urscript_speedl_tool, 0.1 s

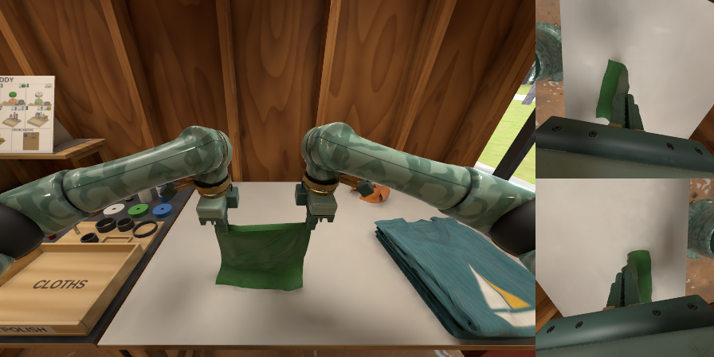R 104 315 350, -1 98 18, -1 18 -98, 3. L -107 320 347, 0 98 17, 0 -17 98, 3. Base. Head 0 29. Camera 1328, 0 48 88, 100 0 0

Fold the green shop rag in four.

speedl(in_tool([0.001, -0.065, 0.086, 0.00, 0.00, 0.00]), a=5) # right
rq_move(255) # right
speedl(in_tool([0.001, 0.067, 0.092, 0.00, 0.00, 0.00]), a=5) # left
rq_move(242) # left
set_base([0.000, 0.000, 0.00])
set_head([0.00, 0.00])
